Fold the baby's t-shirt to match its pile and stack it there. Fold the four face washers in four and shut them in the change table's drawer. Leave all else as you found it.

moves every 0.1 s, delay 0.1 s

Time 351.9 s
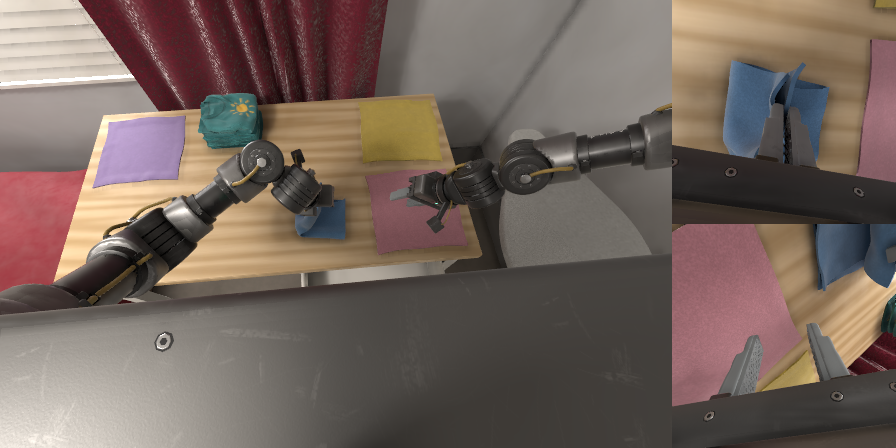C566 R537662341450582528415447504046e622565315 L485667343511592538599491494004e419615293

L518517499500499505500e521501500
L517521498499499505500
L514520500499499505500
L509513500
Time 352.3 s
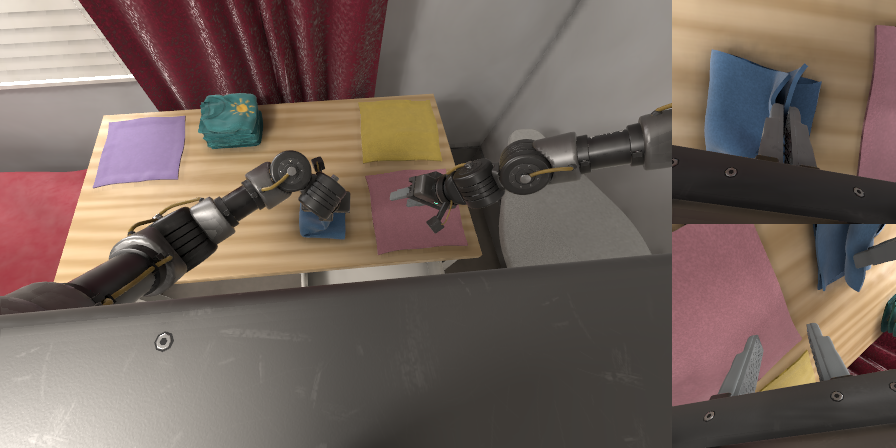C566 R537662341450582528415447504046e622565315 L493675342503593537600498496004e428615294

L504505500
hold
hold
hold
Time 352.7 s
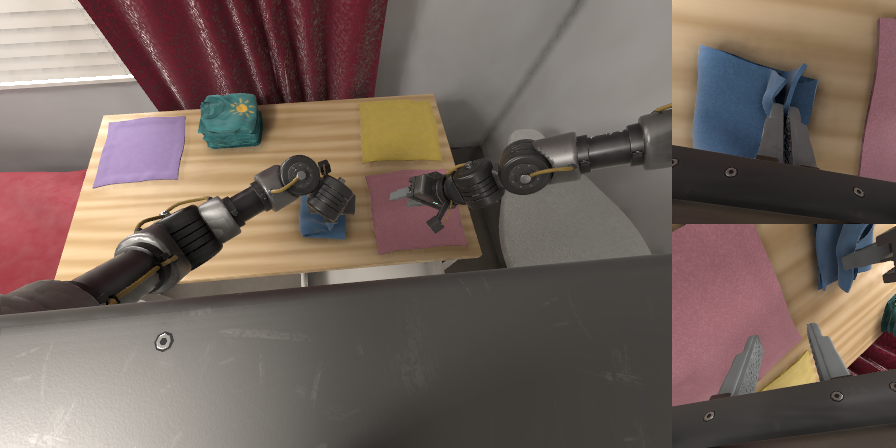C566 R537662341450582528415447504046e622565315 L494677343502593537600499496004e431615295

hold
hold
L506501500502499506500
L511501500503497512500
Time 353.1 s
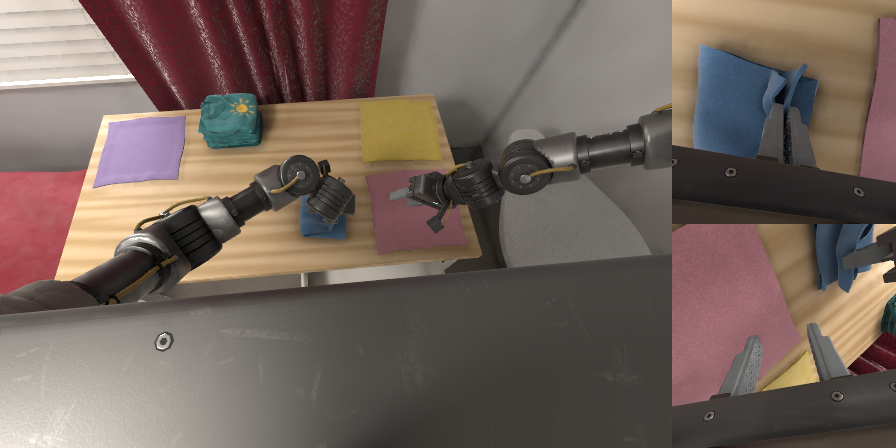C566 R537662341450582528415447504046e622565315 L494677343501593537600500496004e430615295

L512500499503497515500
L509501499503497515500
L505503499503497513500
L502504499502498511500
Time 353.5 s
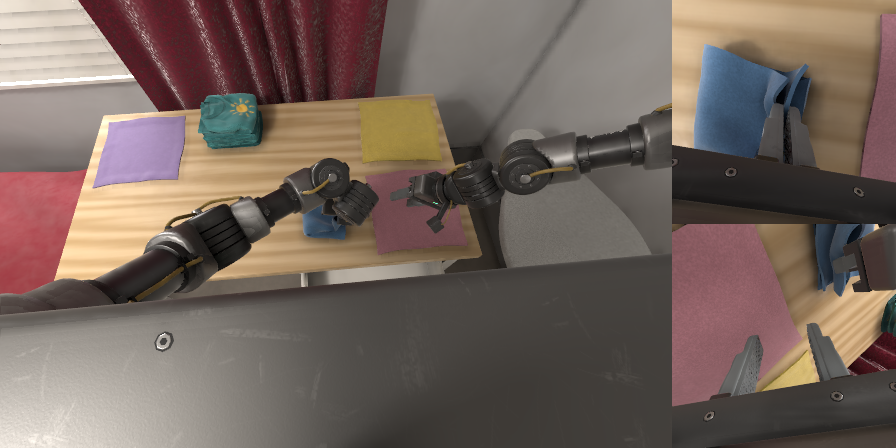C566 R537662341450582528415447504046e622565315 L498678342482590540598519500004e444613295

L499506499501498510500
L499507499501498509500
L500505499500499506500
hold
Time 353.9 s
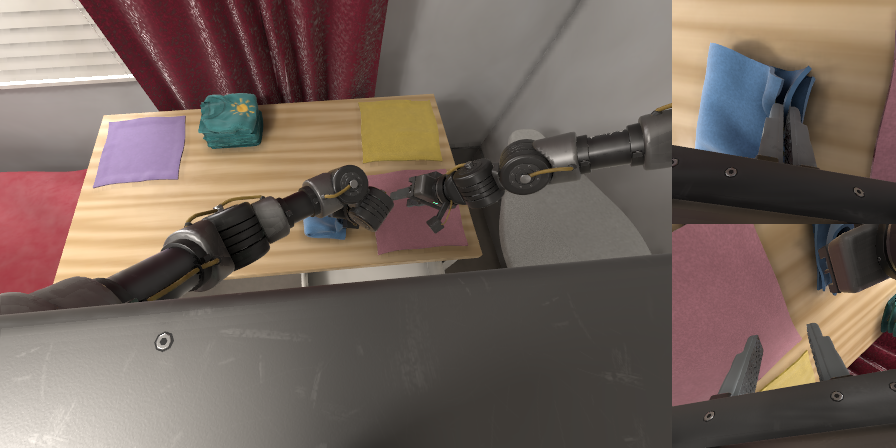C566 R537662341450582528415447504046e622565315 L499680342469586541595532503004e453611295

L500501500
hold
hold
hold
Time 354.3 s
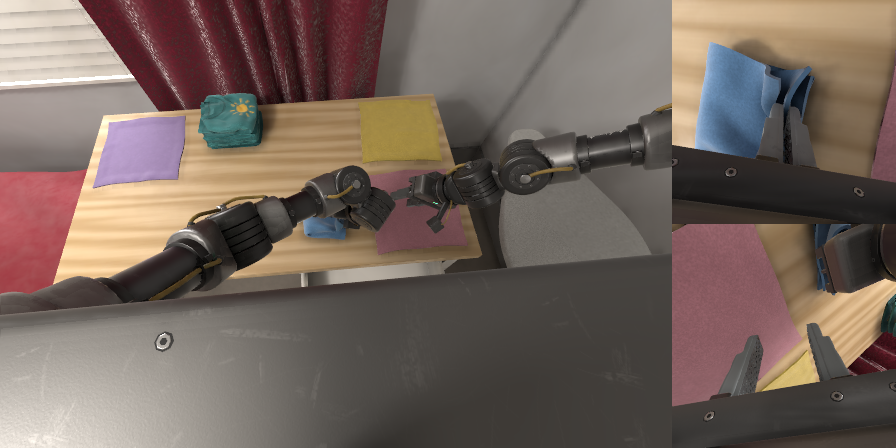C566 R537662341450582528415447504046e622565315 L499680342469586541594533503004e454611295

L503501500500500496512
L506502500500501492528
L507502499499502490500
L508501500499503489526
